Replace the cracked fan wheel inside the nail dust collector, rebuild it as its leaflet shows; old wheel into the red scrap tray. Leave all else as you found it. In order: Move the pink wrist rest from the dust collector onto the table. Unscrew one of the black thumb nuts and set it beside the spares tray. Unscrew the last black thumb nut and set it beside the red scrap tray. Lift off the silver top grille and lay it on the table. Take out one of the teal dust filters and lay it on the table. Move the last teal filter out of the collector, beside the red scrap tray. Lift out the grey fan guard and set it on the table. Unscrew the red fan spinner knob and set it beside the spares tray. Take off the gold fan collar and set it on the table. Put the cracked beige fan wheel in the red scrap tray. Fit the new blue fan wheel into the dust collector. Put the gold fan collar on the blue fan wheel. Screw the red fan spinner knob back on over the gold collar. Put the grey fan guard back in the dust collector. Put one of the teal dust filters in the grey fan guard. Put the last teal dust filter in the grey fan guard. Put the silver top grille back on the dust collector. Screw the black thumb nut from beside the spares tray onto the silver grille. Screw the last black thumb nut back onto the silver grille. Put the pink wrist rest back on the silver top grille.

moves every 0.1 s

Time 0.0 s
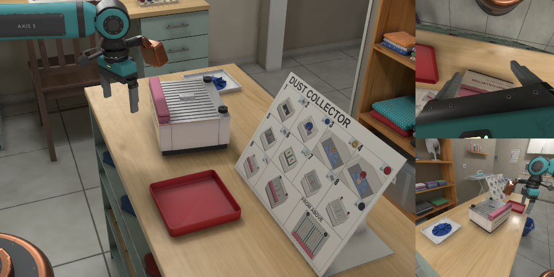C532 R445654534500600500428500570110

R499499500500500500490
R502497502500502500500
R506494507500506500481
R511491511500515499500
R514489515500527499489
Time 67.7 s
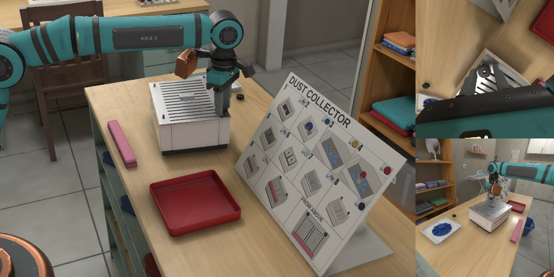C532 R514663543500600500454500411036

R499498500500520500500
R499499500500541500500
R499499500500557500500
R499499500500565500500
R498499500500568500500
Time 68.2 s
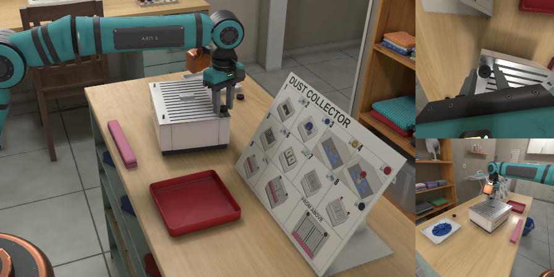C532 R514663543500600500418500443036

R498498500500569500500
R498499500500569500500
R499498500500569499500
R499499500500569499500
R499498500500569499500
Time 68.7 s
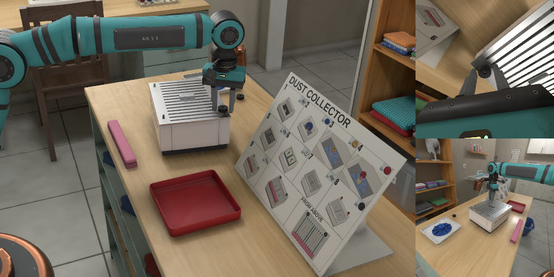C532 R514663543499600500405500531036

R498498500500569499500
R498498500500570500500
R498498500500570500500
R499498500500566500500
R499499500500549500500
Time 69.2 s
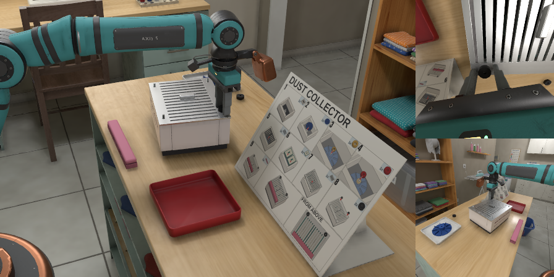C532 R514663543499600500468499595036

hold
hold
hold
hold
hold
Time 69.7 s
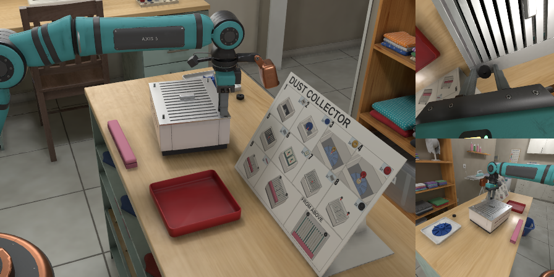C532 R514664543499600501492499600036

R498498500500500499464
hold
hold
hold
R498498500500496500500
R498498500500479500500
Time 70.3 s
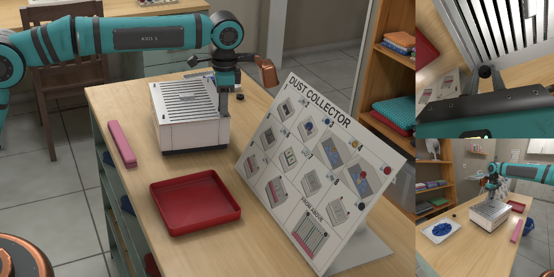C532 R514664543500600501491499600027

R498497500500459500500
R498497500499443500500
R498497500500435500500
R498497500500432500500
R498497500500431500500
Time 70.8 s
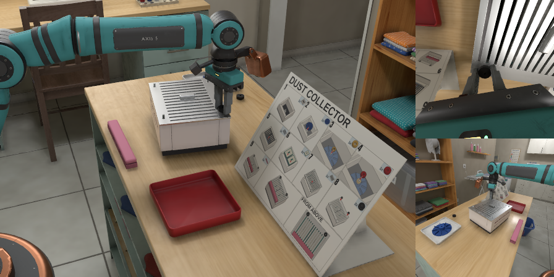C532 R514664543500600500431500572027

R498497500500431500500
R498497500500431499500
R498497500500431499500
R498497500500431499500
R498497500500431500500
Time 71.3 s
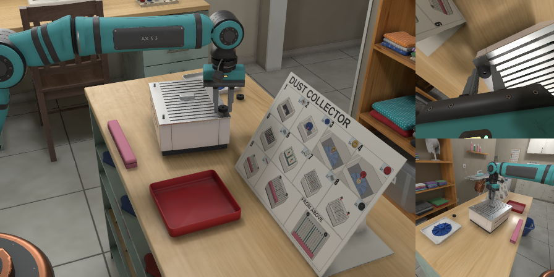C532 R514663543500600500401500489027

R498497500500431500500
R498497500500431500500
R498497500500434500510
R498497500500451500500
R499498500500471500500
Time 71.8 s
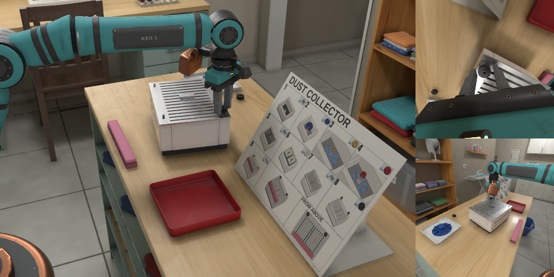C532 R514663543500600500445500416037

hold
R499499500500500500500
R499499500500520500500
R498499500500541500500
R499499500500557500500
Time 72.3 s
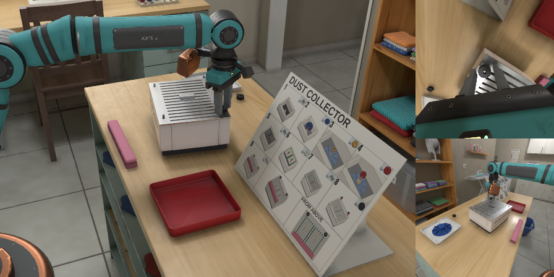C532 R514663543500600500441500419037

R499499500500565500500
R498498500500568500500
R498498500500569500500
R498498500500569500500
R499498500500569499500
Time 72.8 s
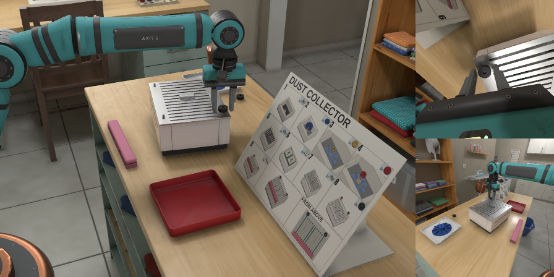C532 R514663543499600500400499495037

R499499500500569499500
R498499500500569499500
R498498500500569500500
R498498500500569500500
R499498500500570500500
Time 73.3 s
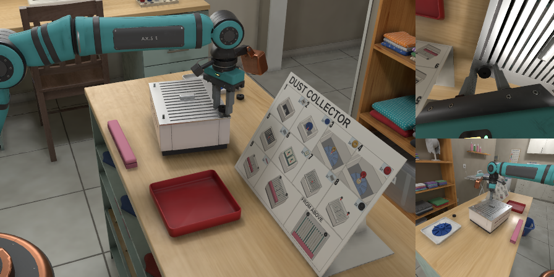C532 R514663543500600500435499576037

R499498500500566500500
R499498500500549500500
hold
R498499500499512500500
hold
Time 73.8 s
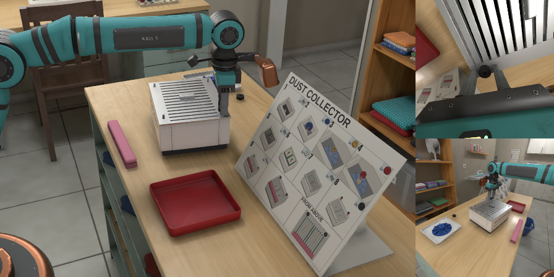C532 R514663543500600501491499600037

hold
hold
R499498500500500499464
hold
hold
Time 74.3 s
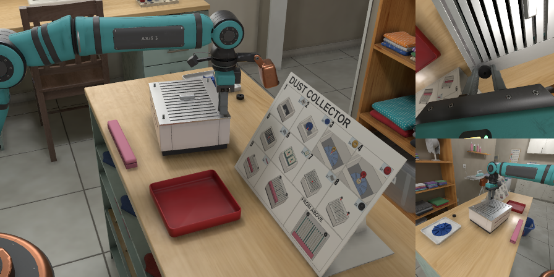C532 R514663543500600500492500600027

hold
R499498500500496500500
R499497500500479500500
R499497500500460500500
R499497500500443500500
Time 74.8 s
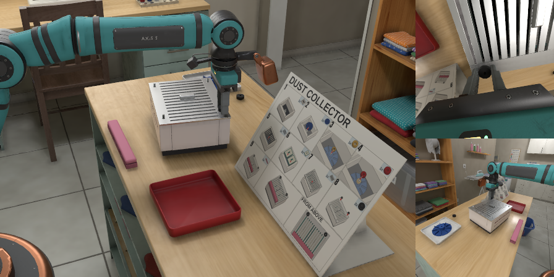C532 R514663543500600500469500595027

R499497500500435500500
R499496500501432500500
R499496500501431500500
R499496500500431500500
R499496500500431500500
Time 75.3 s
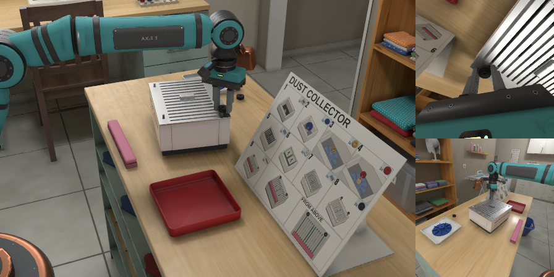C532 R514663543500600500406500535027

R498496500500431500500
R498496500501431500500
R498496500500431500500
R498495500500431500500
R498495500500431500500
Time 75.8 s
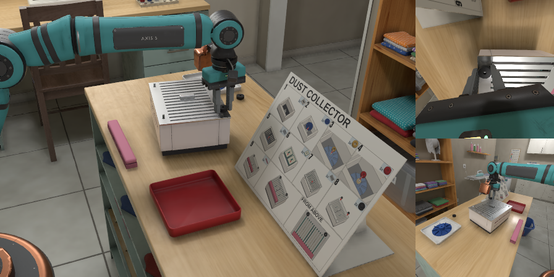C532 R514663543500600500415500447027

R498495500500431500500
R498495500500432500500
R498495500500435500500
R498495500500452500500
hold
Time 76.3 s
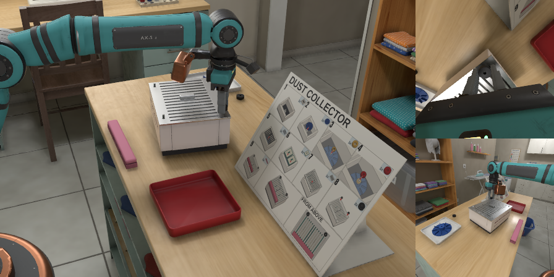C532 R514662543501600500481500402027

R499498500500488500500
hold
hold
hold
R498493500
R498486499
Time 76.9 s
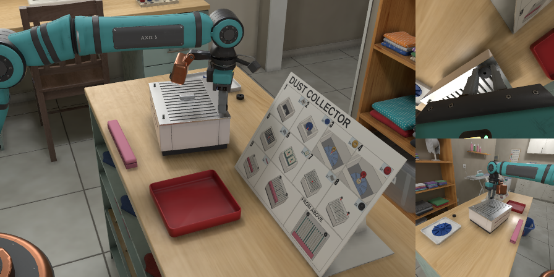C532 R514662543500600500488500401027

R497477492500501500500
R495473482500503500500
R490480462500510500500
R486492444500518500500
R483505430500529500500
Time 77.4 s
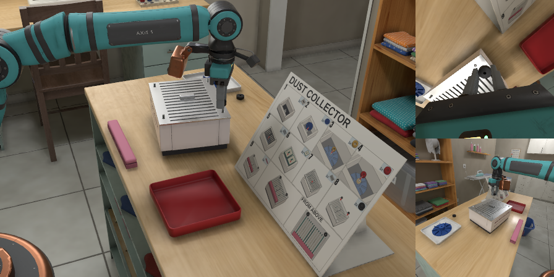C532 R512655534500600500480500402027

R482514424500538500500
R482518423499545500500
R482520424499548500500
R482520424499549500500
R482520425500549500500
